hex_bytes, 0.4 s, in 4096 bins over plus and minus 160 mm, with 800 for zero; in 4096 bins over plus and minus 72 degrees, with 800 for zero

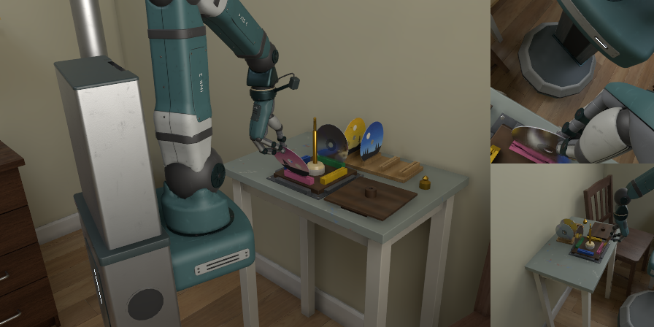R 62 437 1113, 52 80 31, -68 60 -41, 0, tips 15 39 124, 23 50 125, 6 53 124. Base. Camera 565, -2 39 92, 100 6 0

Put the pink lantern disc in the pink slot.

7DD6818758727C8819FFF800800800800800800800800800800800800
